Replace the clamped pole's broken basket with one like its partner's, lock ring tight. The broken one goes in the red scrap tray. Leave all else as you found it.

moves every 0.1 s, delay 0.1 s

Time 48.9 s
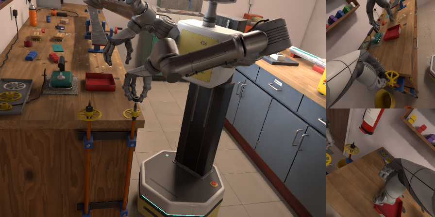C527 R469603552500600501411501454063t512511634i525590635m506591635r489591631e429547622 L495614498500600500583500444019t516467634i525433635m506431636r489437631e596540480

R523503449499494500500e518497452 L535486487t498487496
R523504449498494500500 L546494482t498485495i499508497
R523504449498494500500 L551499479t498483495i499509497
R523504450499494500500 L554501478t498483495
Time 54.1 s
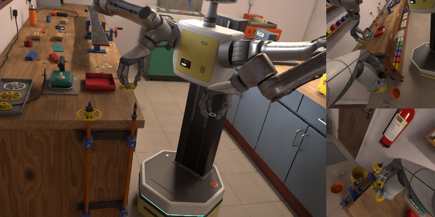C527 R485608514500600499416499446017t516534634i525567635m506567635r489563631e446547587 L562611472500600500583500444018t516466633i525433635m507431635r489437631e656546493

R473513553501511500500t501518494 Lt496476492
R474514552501511500500t501519494i498487496m500493498r500499500 Lt496477492
R474514553501511500500t501518495 Lt496479493
R473514553501512500500t501517495 Lt495481493i498511496
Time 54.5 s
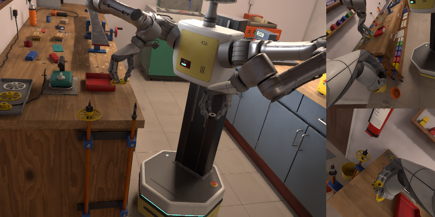C527 R473613534500600499409500459016t516534633i525567635m506567635r489562631e435548602 L562611472500600500583500444017t516466633i526433635m507431636r489437631e656546493

R473514553501512500500t501516495i498489496 Lt495483495i498510497m500508497
R473515553501512500500t500513496i498491497m500495498 Lt494484495i498509497
R473515553502511500500t500511497i498492498m500496498 Lt494484495
R473515553501511500500t500510497i499493498 Lt494484495i498508497m500507497
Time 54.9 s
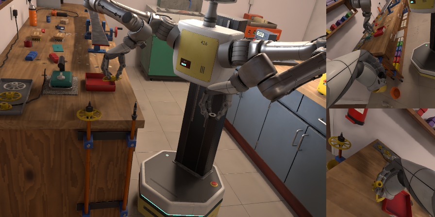C527 R462619555500600499403500475017t516534634i525567635m506567635r489562631e428551620 L562611472500600500583500444018t516467634i525433635m507431636r489437631e656546493

R473514553501511500500t500509498m500497499 Lt494485495i499508498
R474514552501511500500t500508498i499493498 Lt494485495
R474514551501511500500t500508498 Lt494483494
R477512545501510500500t500508498i499494498 Lt494484494i498508497
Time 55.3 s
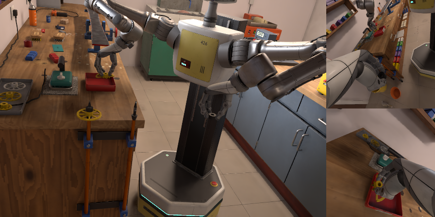C527 R450625575500600500401500490018t516533634i525567635m506567635r489562631e424554641 L562611472500600500583500444018t516467634i526433635m507431636r489437631e656546493

R483509534501508500500t500508498 Lt494484495
R489505523500505501500t500507498 Lt494483495i498509497
R494503514500503501500t500505499i499496499m500498499 Lt495480493i498511496m500508497
R497501508t500505499 Lt495479493
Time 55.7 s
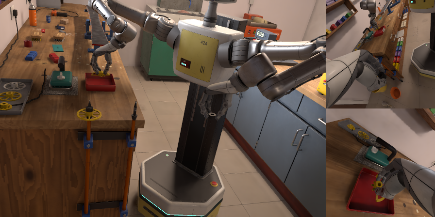C527 R443629588500600500400500500018t516532634i525566635m506567635r489562631e425555659 L562611472500600500583500444018t516467633i525433635m507431636r489437631e656546493

R498501504501501500500t500506498 Lt495479493
Rt500507498 Lt495480493m499508497
Rt500507498 Lt495480493
Rt500509498i499494498 Lt495480493i499510497
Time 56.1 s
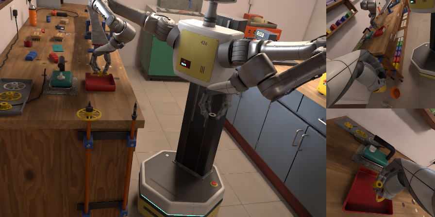C527 R443629589500600500400500501018t516532634i525567635m506567635r489562631e425555660 L562611472500600500583500444018t516466633i525433635m507431636r489437631e656546493

Rt500510498m500497499 Lt494480493
Rt500510498 Lt494481494
R501502502t500509498 Lt494481494
R500508502t500508498 Lt494482494
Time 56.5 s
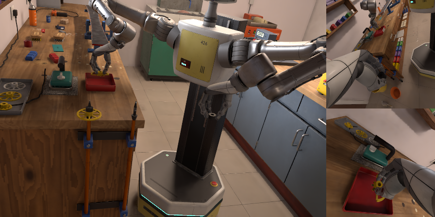C527 R443629589500600500400500501018t516533634i525567635m506567635r489562631e425555660 L562611472500600500583500444018t516466633i525433635m507431636r489437631e656546493

R500516501t500507498 Lt494482494i498509497
R500525501t500507498i499495498m500498499 Lt494483494
R501528501499500500500t500507498i499495499 Lt494483494
R501522501t500508498 Lt493483494i499509497
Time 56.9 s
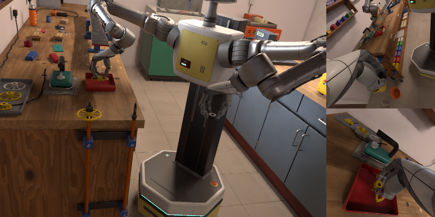C527 R443637590500600501400500501018t516532634i525566635m506567635r489562631e424558658 L562611472500600500583500444018t516466633i525433635m507431636r489437631e656546493

R501512501t501511497i499493498m500497499 Lt494482494
Rt500508498i499494498 Lt494481494i499510497
R500500501t500508498 Lt494481494
Rt500507498m500498499 Lt493481494
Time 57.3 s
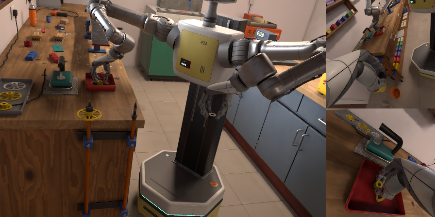C527 R443642589500600500400500501018t516533634i525566635m506567635r489562631e423562657 L562611472500600500583500444018t516466633i526433635m507431636r489437631e656546493

R500500501t500507498 Lt493482494
Rt500504499i499497499m500499500 Lt493482494i498509497
R500499501500499500500t500501500i500499500m500500501 Lt493483494
Rt500499500i500501500m500501500r500501500 Lt493483494
R501499501500500500500i500501500 Lt493483494
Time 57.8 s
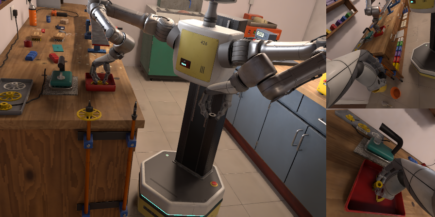C527 R442642589500600500400500500019t515532634i525567636m506567636r489562631e423562657 L562611472500600500583500444018t516467633i525433635m507431636r489437631e656546493

R501497501500501500500i500501500m500501500r500502500 Lt493482494
R500491501t500499500i500501500m500502500r500502500 Lt493482494
R500481501t499496500i500505500m500505500r500505500 Lt493482494
R500470501t499493500i500509500m500509500r500511500 Lt493482494
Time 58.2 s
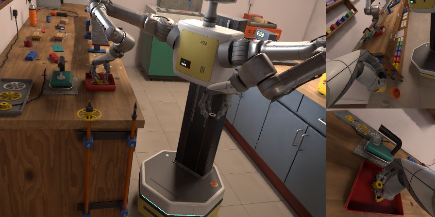C527 R443639589500600500400500501024t515530634i525570636m506570635r489565631e424560658 L562611472500600500583500444018t516467633i525433635m507431636r489437631e656546493

R497461498500499500500t498490500i500511500m500511500r500511500 Lt493482494
R491456493500498500500t498489500i499511500m500511500r500513500e508477511 Lt493482494
R484453489500497500500t498490500i499510500m500510500r500514500 Lt493482494
R478451485500496500500t499494500r500511500 Lt492482494
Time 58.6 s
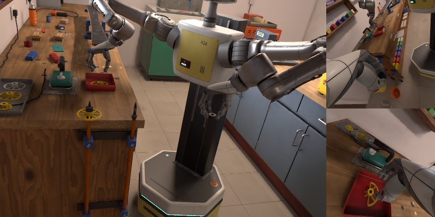C527 R440624587500600500400500499048t513519634i525582636m506583636r489579632e426554661 L562611472500600500583500444018t516467633i525433635m507431636r489437631e656546493

R473453481500496500500 Lt492482494
R468459478500495500500 Lt492482494
R463467474499495500500 Lt492482494
R458476470499495500500 Lt492482494
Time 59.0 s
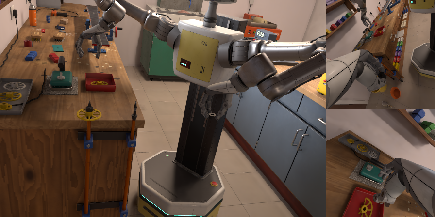C527 R429606579501600501400501492056t513514634i525587636m506587636r489587631e428548664 L562611472500600500583500444018t516467633i525433635m507431636r489437631e656546493

R455486468499495501500 Lt492482494
R453494467499495501500e494503477 Lt492482494
R453499467499495501500e494504474 Lt492482494
R453501467499495501500 Lt492482494
